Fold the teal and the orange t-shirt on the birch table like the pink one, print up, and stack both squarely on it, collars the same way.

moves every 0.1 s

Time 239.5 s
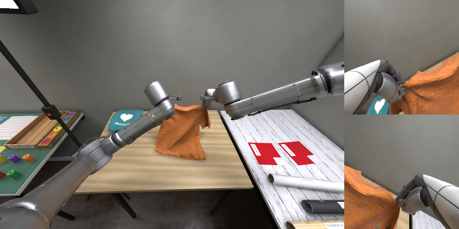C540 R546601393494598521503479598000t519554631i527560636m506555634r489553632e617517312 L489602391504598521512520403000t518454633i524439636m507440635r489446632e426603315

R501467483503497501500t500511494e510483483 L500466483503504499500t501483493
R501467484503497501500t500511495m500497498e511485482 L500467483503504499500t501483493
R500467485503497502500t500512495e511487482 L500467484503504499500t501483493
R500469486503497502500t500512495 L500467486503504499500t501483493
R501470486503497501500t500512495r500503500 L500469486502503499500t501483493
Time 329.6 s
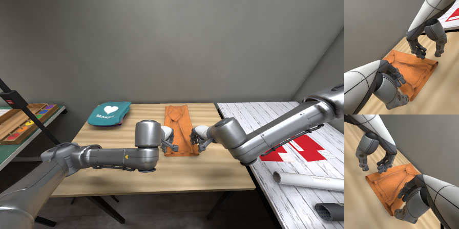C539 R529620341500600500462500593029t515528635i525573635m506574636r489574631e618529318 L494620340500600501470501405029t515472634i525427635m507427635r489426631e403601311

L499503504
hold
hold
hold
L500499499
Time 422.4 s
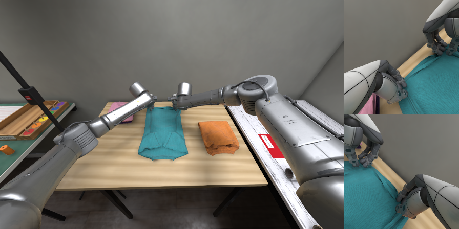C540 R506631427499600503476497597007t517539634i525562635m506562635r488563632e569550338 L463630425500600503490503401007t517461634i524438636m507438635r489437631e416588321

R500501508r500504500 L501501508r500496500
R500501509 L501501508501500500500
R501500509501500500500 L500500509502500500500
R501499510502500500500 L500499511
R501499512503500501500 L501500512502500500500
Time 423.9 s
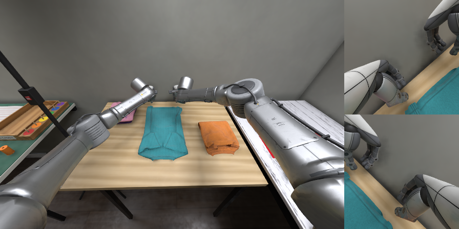C540 R506622443496599516477483596020t516533634i525569635m506568635r488569632e561553338 L463623442502599517489517402019t516467634i525432636m507432635r489431631e426582326

R505484495499500499500m500501500 L498484496499500500500t500501500m500499500
R504485493 L498484494499500500500t500501500i500499500m500499500r500499500
R504486492499500500500t500499500i500501500m500501500r500501500 L498485493r500499500
R505487492 L499486492499500500500t500501500i500499500m500499500r500499500
R505488491t500499500 L498487492
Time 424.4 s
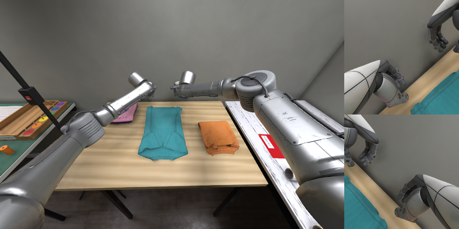C540 R508615441496599515477485596022t515532634i525570635m506570635r488570632e567546338 L462615439502599515489515402021t515468634i525431636m507431635r489430631e422580326

R505489491499500500500 L498489491t500501500i500499500r500499500
R504489490t500499500m500501500 L498490490m500499500
R504490490 L498490490499500500500e493495500
R504491490 L499491491
L499494494
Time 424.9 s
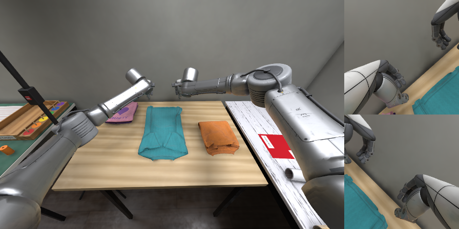C540 R510610437496599514477485596024t515531634i525570635m506571635r488571632e574541337 L461610435502599514489515402023t515469634i525430636m507429635r489429632e416578325

R501498497 L500497497
hold
hold
hold
hold
R501498498 L500498498
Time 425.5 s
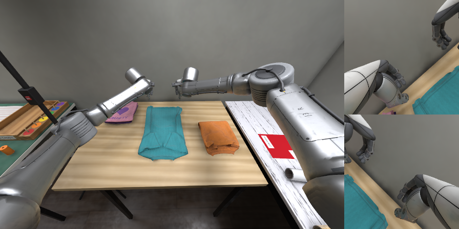C540 R511609436496599514477486596024t515530634i525570635m506571635r488571632e574541337 L461609434502599514489514402023t515469634i525430636m507429635r489429632e416578324

hold
hold
R500499498
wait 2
R502499496499497500500e497497500 L502497489500503501500
R503499494499494499500 L504496480499506501500
R504499493500492499500 L504496476499507500500
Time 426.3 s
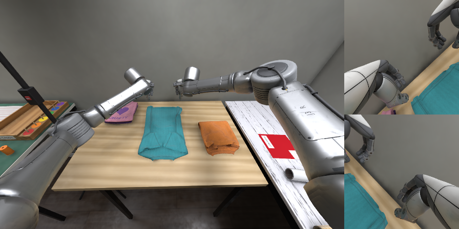C540 R511609435496599513472487595024t515530634i525570635m506571635r488571632e575539336 L461609430501599514485514402023t515469634i525430636m507429635r489429632e412579323

R504500493499492500500 L504496475499507500500
R505501493499492500500 L504497474499507500500
R505501493499491499500 L505496474498508500500
R505501492499490499500 L506497472498509500500
R505500491499490500500t500501500i500501500 L507497469498510500500
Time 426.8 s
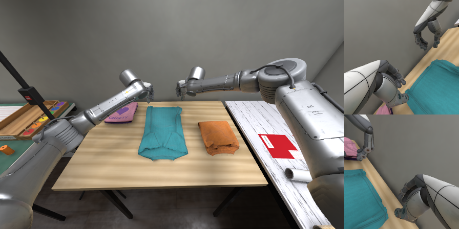C540 R514610432496599511456488589024t515530634i525570635m506571635r488571632e579537335 L464607417503599512471512405023t515469634i525430636m507429635r489429632e403582318

R505501490499489500500i500500501m500499500 L507497466498511501500
R505501490499488499500 L508497465498511501500
R506502490498487499500i500499500 L509498464498512500500
R506502490498487499500 L510499462498512500500e484499491
R506503489498486499500 L511499460498513501500e485497492
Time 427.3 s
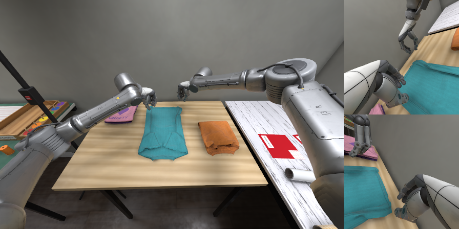C540 R517611428495600507437491577022t515531634i525570636m506570635r488571632e584537334 L469607398504600509451510413023t515469634i525430636m507429635r489429632e393584312

R506503488499485499500 L511499459497513501500e488500492
R506503487499485499500 L512500459497513501500
R506503487499485499500t500501500r500499500 L513501459498512501500
R505504488499485499500 L513503459498511501500
R505504488499486498500 L513505460498511501500
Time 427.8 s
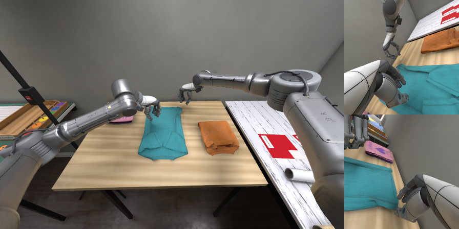C540 R520614422495600504417493556022t516532634i525570635m506570635r488570632e588544334 L476608376503600505433506426023t515469634i525430636m507429635r489429632e387585307

R505505488499486498500 L514507461498511501500
R505505489499486498500 L514509462498511501500
R504505489499487499500i500499500m500499500 L514509464498511501500
R504505489499488499500e494508502 L513509467499510500500m500501500r500501500
R504504490499488499500 L513510469499509500500
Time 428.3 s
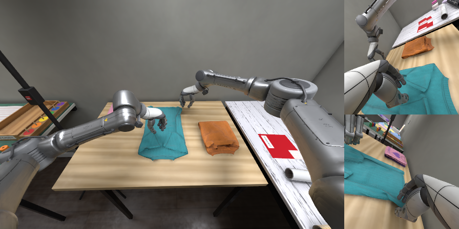C540 R522617416497600502406496533021t516532634i525569635m506569635r488570632e589549334 L483613356502600503419503441023t515469634i525430636m507430635r489429632e385589304

R503504491499489498500 L512510471499508501500
R503504491500490499500 L511510474499507501500
R503504491500491499500 L511510475498507501500
R503504492499492499500 L511509477499507501500
R502504492499492499500 L510508479499506500500
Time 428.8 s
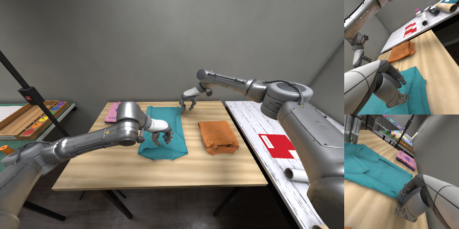C540 R524620412499600500401499515021t516532634i525569635m506569635r488570632e588553334 L490618342500600501412501453023t515469634i525430636m507430635r489430631e387593303

R502504492500492499500 L509508480499506500500
R502503493500493499500 L508508482499505501500
L505505488500503501500
L501501496500501500500
hold
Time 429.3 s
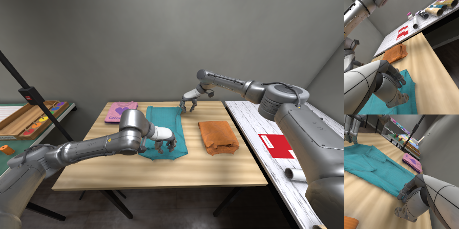C540 R525622410500600500400500506021t516532634i525569635m506569635r488570632e587554334 L493622335500600500409500460023t515469634i525430636m507430635r489430631e388595302

R500499498500500500500
L500499499
hold
R500498499 B503503500
B513511499
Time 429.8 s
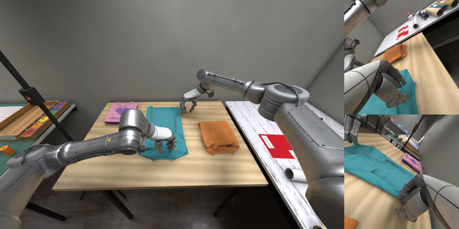C540 R524621410500600500400500506021t516532634i525569635m506569635r488570632e587554334 L492622336500600500409500459023t515469634i525430636m507430635r489430631e388595303

B525520499
B532527499
B533528499
B528523499
B516513499
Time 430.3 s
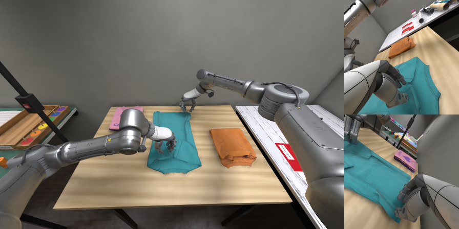C540 R525622409500600500400500506021t516532634i525569635m506569635r488570632e588554333 L493622335500600500409500459023t515469634i525430636m507430635r489430631e390595301

hold
hold
hold
hold
hold
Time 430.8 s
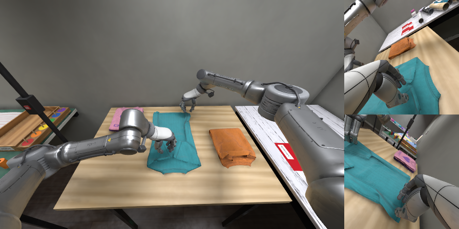C540 R525622410500600500400500506021t516532634i525569635m506569635r488570632e587554334 L493622335500600500409500459023t515469634i525430636m507430635r489430631e388595303

hold
hold
hold
hold
hold
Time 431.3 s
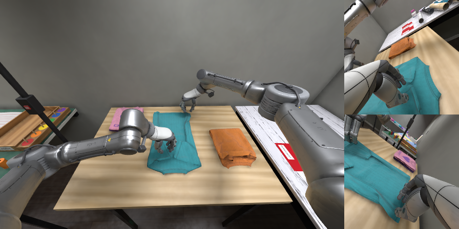C540 R525622410500600500400500506021t516532634i525569635m506569635r488570632e587554334 L493622335500600500409500459023t515469634i525430636m507430635r489430631e388595302

R500502499 L500503500
R500505499 L500506500
R500508499 L499508500
R501510499 L499510500
R501511499 L499512501
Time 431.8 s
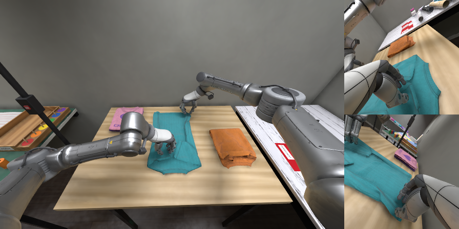C540 R525625410500600500400500506021t516532634i525569635m506569635r488570632e586557334 L493626336500600500409500459023t515469634i525430636m507430635r489430631e388597301

R500511499 L499513501
R500511499 L499512501
R501510499500499500500 L500510501
R501508499 L500509501
R500506499 L499507500
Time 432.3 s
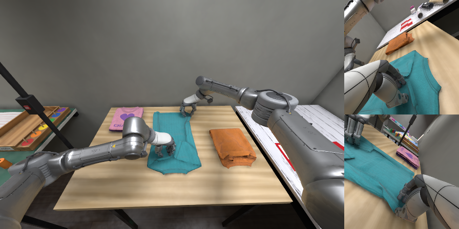C540 R525632410500600500400500505021t516532634i525569635m506569635r488570632e584561334 L492633337500600500409500459023t515469634i525430636m507430635r489430631e388600298

R500503499 L500503499
L500501499
Li500501499
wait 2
Lm499499500
Lt500500499
Rr500497500 L499500499t500497500i500502500m500502500r500502500
Rt501507498i500496499m500499499r500494500 L498500498t500495499i500501500m500501500r500505500
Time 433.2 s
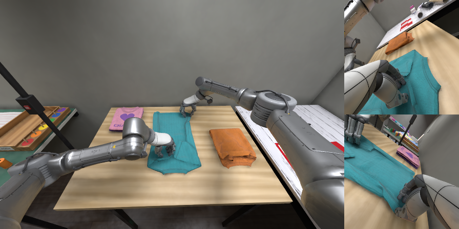C540 R525633410500600500400500505020t516533634i525569635m506569635r488568632e583562334 L492633337500600500409500459020t516467634i525431635m506431635r489431632e388601298

R499499498t501513496i499493498m500497499 L498500498t501490497i500504499m500502499
Rt501516495i499491497m500496499 L498500498t501484495i499507498m500504499r500503500
R499499499t500511497 L497500498t501486496i499507498m500504499
R499499499t499506498m500497499r500499500 L497500498t500492498
Rt499505498i500496499r500498500 L498500498t499496499i500504499m500502500r500502500
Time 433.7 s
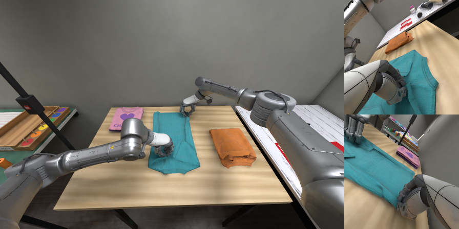C540 R525633410500600500400500505001t518546631i524562633m506564634r488563632e583562334 L490633336500600500409500459002t518454630i524436634m506435634r489435632e387601297

R499499498t499505498 L498499498t499496499m500502500
Rt499505499m500498500 L497499498t499495499m500502500r500502500
Rt499505499 L497500498t499495498i499505499m500503499r500502500
R499499499t499506498i499495499m500498500r500499500 L498500498t499494498
Rt500506498i499494499m500497500r500498500 Lt500494498r500502500
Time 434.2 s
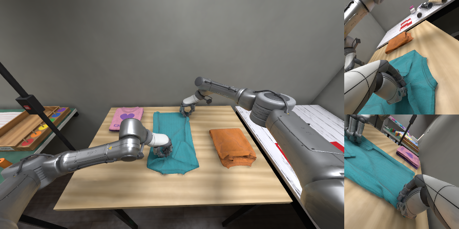C540 R524633410500600500400500505000t518546631i524562634m506563634r488561632e583562335 L489633336500600500409500459000t518453631i524437634m506437634r489438632e386600296

Rt500506498 Lt500494498i500506499m500502500
Rt500507497i499493498m500497499r500498500 Lt500493498i500506498m500503500
Rt500508497m500497499 Lt500493498r500501500
Rt500509497 Lt500492497i499506498m500503499
Rt500509497r500499500 Lt500492497i499507498m500503499r500502500
Rt500509497i499493498 Lt500492497
Rt500509497m500497499r500499500 Lt500492497m500503499
Rt500509497i499492497 Lt500492497
Rt500510497r500499500 Lt500492497
Rt500510496m500497499 Lt500492497
Rt500510496 Lt500492497i499507498
R499497498t500510496i499491497m500496499r500499500 L500497499t500492497
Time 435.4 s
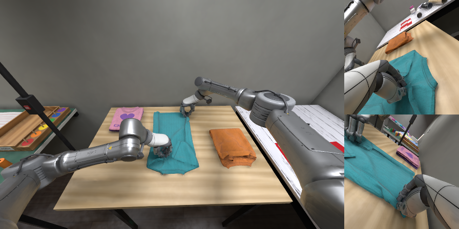C540 R524633411500600500400500505000t518546632i524561635m507561634r488558632e583562335 L489633336500600500409500459000t518453632i525438635m507438634r489441632e386600296

R498495498t500510496 L499493499t500491497m500503499
R497493498t500510496 L498489499t500491497i499507497
R496491498t500510496 L498486499t500491497i499508497m500503499r500501500
R496490498t500510496r500499500 L498485499t500491496
R496490499t500511496 L497485499t500491497
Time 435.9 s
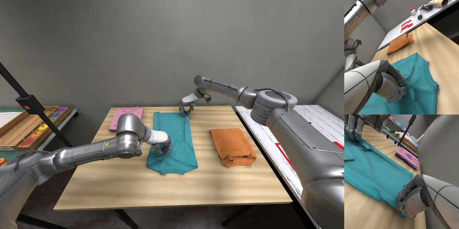C540 R523629410500600500400500505000t518546632i525561635m507560635r488557632e583560335 L488627336500600500409500459000t518452632i525438635m507439634r489442632e384597298

R497491499t500511496e494495502 L498487499t500491497m499503499
R497493498t500511496e495495501 L499489499t500491497
Rt500511496i498491497 Lt500491496r500501500
Rt500511496m499496498 L500498499t500491496i498509497m500504499
R500499499t500511496 Lt500491496
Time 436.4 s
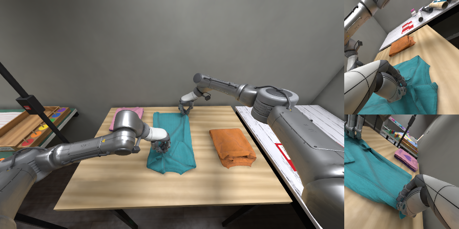C540 R521627410500600500400500505000t518546632i525561635m506560635r488556632e583558335 L488623336500600500409500459000t518452632i525438635m506440634r489443632e384594299

Rt501511496i499490497 L500499499t500491496
Rt501511496 Lt500490496
Rt501511496r500499500 Lt500490496
Rt501512495 Lt500490496
Rt501512495 Lt500490496
Rt501512495 L500501499t500490496
Rt501512495 L501505499t500490496
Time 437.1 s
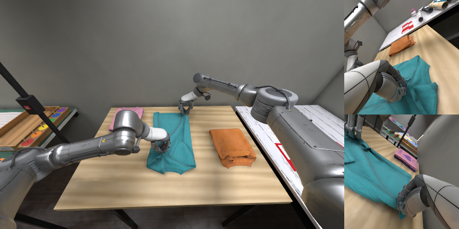C540 R521627410500600500400500505000t518546633i525560636m506560634r488555632e583558335 L488624336500600500409500459000t518453632i524438635m506441635r489443632e384594299

Rt501512495 L502508499t500490496
Rt501512495 L503511499t500490496
Rt501512495 L503512499t500490496
Rt501512495 L503513499t500490496
Rt501512495 L502512499t500490496
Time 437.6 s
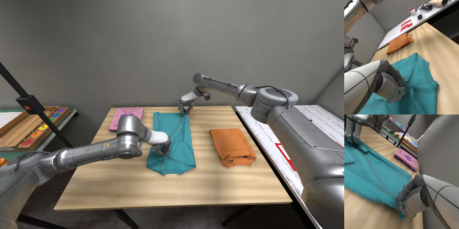C540 R521627410500600500400500505000t518546633i525560636m506560634r488555632e583558335 L489630336500600500409500459000t518453632i524438635m506441635r489443632e385599297

Rt501512495 L502510499t500490496
Rt501512495 L502507499t500491497
Rt501512495 L502503500t500497499i500505498m500501499r500498500
Rt501512495 L503501500t499506501i500501500m500497500r500494500
Rt501512495 L503501500t498509502i500498501m500496501r500493500
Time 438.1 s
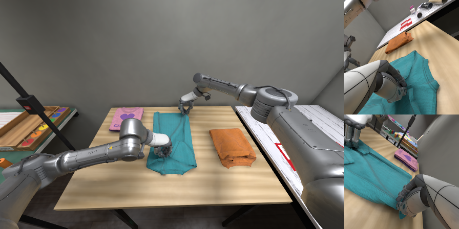C540 R521627410500600500400500505000t518546633i525560636m506560634r488555632e582558335 L490633336500600500409500459000t518454632i525439635m506440634r489441632e386601297

Rt501512495 L503501500t498510502i500496501m500494501r500494500
Rt501512495 L503500500t498510502i500494501m500494501r500496500
Rt501512495 L503500500t499508501i500494500m500494501
Rt501512495 L503500501t498509501i500492501m500493501r500496500
Rt501512495 L503500501r500498500
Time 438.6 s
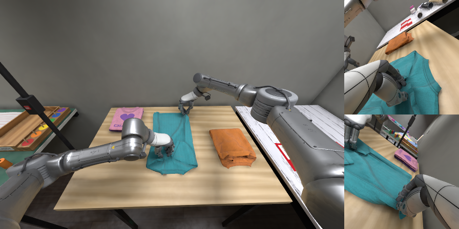C540 R521627410500600500400500505000t518546633i525560636m506560634r488555632e582558335 L491633337500600500409500459015t516465634i524435635m506433635r489434631e388601298

Rt501512495 L502500500t499509500i501492500m501493500r500496500
Rt501512495 L502501500m501495501r500497500
Rt501512495 L503501500t499508500i501492500m500494501r500495500
Rt501512495 L503499500t499506500r500497500
Rt501512495 L501496500
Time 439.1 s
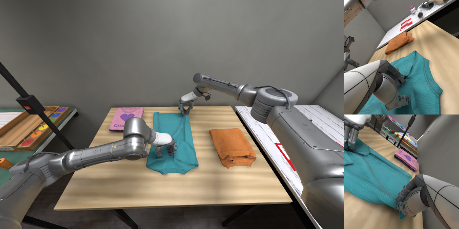C540 R521627410500600500400500505000t518546633i525560636m506560634r488555632e582558335 L493633337500600500409500459031t515473634i525426635m507427635r489428631e389601299

Rt501512495 L500493499t500498500i500501500m500501500
Rt501512495 L500491499t501493499i499502500r500503500
R500498498t501512495 L501490499t501486498i499506499m500505499
Rt501512495 L501491499t501482496i499508498m500505498
Rt501512495 L500494499t499504501i500499501m500501500r500498500
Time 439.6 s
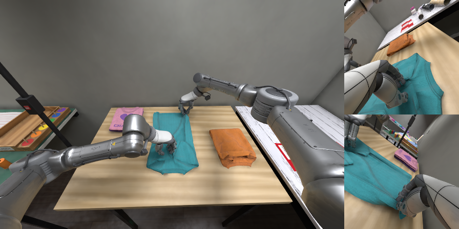C540 R521627410500600500400500505000t518546633i525560636m506560634r488555632e583558335 L493629337500600500409500459021t516466633i524428635m506428635r489430631e389599300

Rt501512495 Lt498508502r500498500
Rt501512495 Li501498501
Rt501512495 L500499499i500502500
Rt501512495
Rt501512495
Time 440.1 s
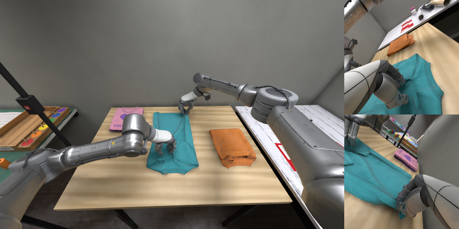C540 R521627410500600500400500505000t518546633i525560636m506560634r488555632e583558335 L493629337500600500409500459026t515470634i525428636m507429635r489428632e389599300

R499499498500500499500t501512495
R495498498t501512495
R492497498500500498500t501512495
R491497498501500497500t501512495
R489497498501500497500t501512495
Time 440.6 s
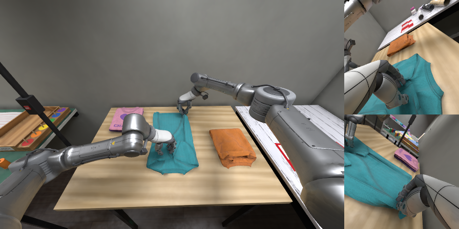C540 R519626410503600500400503505000t518546633i525560636m506560634r488555632e581557336 L493629337500600500409500459026t515471634i525429636m507429635r489428632e389598300

R488498498500500497500t501512495
R488499498500500497500t501512495
R488500498500500496500t501512495
R488501498500500495500t501512495
R489503498500500495500t501512495
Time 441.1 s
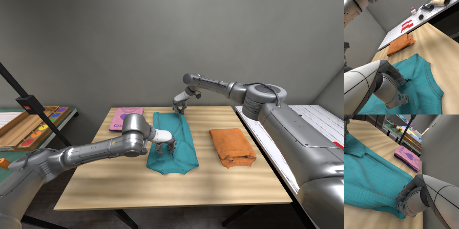C540 R512627410510599500401510505000t518546633i525560636m506560634r488555632e574556337 L493629337500600500409500459026t515471634i525429636m507429635r489428632e389598300

R490505498500500496500t501512495
R492506498500500497500t501512495
R494506499500500497500t501512495
R494505499500500497500t501512495
R496503498500500498500t501512495
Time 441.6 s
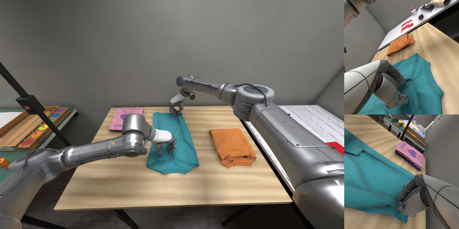C540 R508630410516599499401517505000t518546633i525560636m506560634r488555632e566557338 L493629337500600500409500459026t515471634i525429636m507429635r489428632e389598300

R498501498t501512495
Rt501512495
R501499498t501512495
Rt501512495
Rt501512495
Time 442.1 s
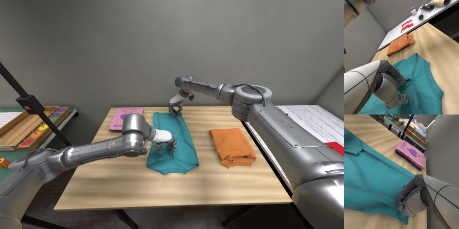C540 R507631410517599499402517505000t518546633i525560636m506560634r488555632e565557338 L493629337500600500409500459026t515471634i525429636m507429635r489428632e389599300

Rt501512495
Rt501512495
Rt501512495
Rt501512495
Rt501512496m500496499
R499499498t500508497i498493497m500497499r500501500
R498499498t499500500i499498499m501500500r500504500
R497498498t498492502i499503500m501504501r500508500
R497498499t499493502i500501500m500502501r500506500
R497499498t498491501i500505500m500505500r500506500
